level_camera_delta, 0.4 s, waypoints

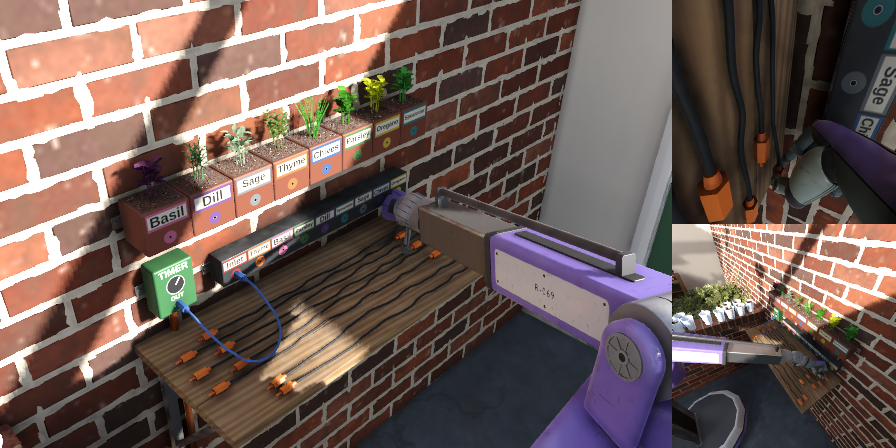R 184 852 1409, 52 57 63, -79 4 62, 0, tips 15 37 122, 16 63 122, 7 33 71, -8 29 65, -17 31 57. Base. Camera 878, 0 53 85, 100 0 0

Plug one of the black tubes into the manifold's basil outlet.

R532452506500495503500t502521491i503481495m500500499r500500499l501500500 B500500500
